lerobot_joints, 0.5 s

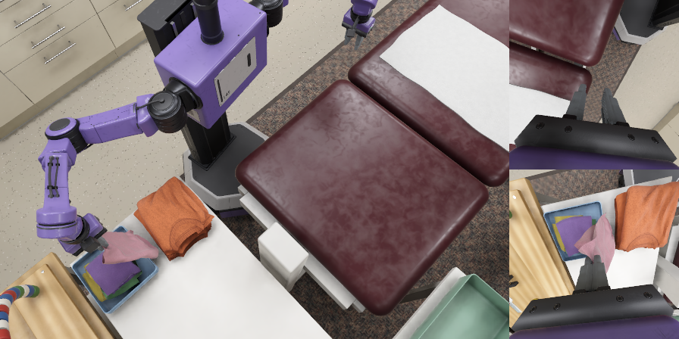R joints 93 133 112 105 -24 -146 42, 160 -640 1021, 6 2 -100, 18 98 3, 4. L joints 90 105 102 132 55 123 -105, 329 407 942, 0 0 -100, -100 0 0, 30. Torso joints 672. Base. Camera 654 -547 2024, -26 30 -92, 80 60 -4
{"right_j1.pos": 93.0, "right_j2.pos": 133.0, "right_j3.pos": 112.4, "right_j4.pos": 104.8, "right_j5.pos": -24.0, "right_j6.pos": -146.2, "right_j7.pos": 42.4, "right_grip.pos": 4, "left_j1.pos": 90.3, "left_j2.pos": 105.2, "left_j3.pos": 101.9, "left_j4.pos": 132.1, "left_j5.pos": 55.4, "left_j6.pos": 122.8, "left_j7.pos": -105.1, "left_grip.pos": 32, "t1.pos": 672.2, "forward.pos": 0.0, "left.pos": 0.0, "turn_left.pos": 0.0}

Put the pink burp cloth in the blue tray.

{"right_j1.pos": 92.4, "right_j2.pos": 126.7, "right_j3.pos": 110.8, "right_j4.pos": 87.3, "right_j5.pos": -34.7, "right_j6.pos": -142.7, "right_j7.pos": 26.6, "right_grip.pos": 6, "left_j1.pos": 90.3, "left_j2.pos": 105.1, "left_j3.pos": 102.1, "left_j4.pos": 132.1, "left_j5.pos": 55.3, "left_j6.pos": 123.2, "left_j7.pos": -105.3, "left_grip.pos": 32, "t1.pos": 670.8, "forward.pos": 0.0, "left.pos": 0.0, "turn_left.pos": 0.0}
